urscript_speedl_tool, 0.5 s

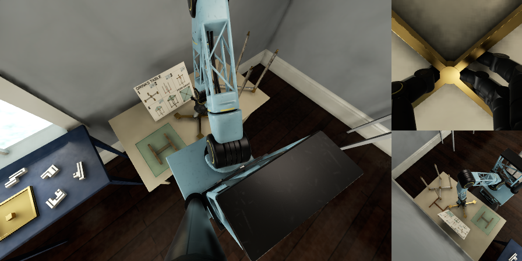R 42 921 550, 0 100 0, 71 -1 71, 27, tips 0 -36 175, 30 38 178, 0 14 174, -30 42 178. Base. Camera 1615, 0 91 41, 100 0 0

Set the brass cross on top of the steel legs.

speedl(in_tool([0.003, 0.030, -0.152, 0.00, 0.01, -0.15]), a=5)
rq_move(234)
set_thumb([0.000, 0.000, 0.000])
set_index([0.000, 0.000, 0.000])
set_middle([0.000, 0.000, 0.000])
set_ring([0.000, 0.000, 0.000])
set_base([0.000, 0.000, 0.000])
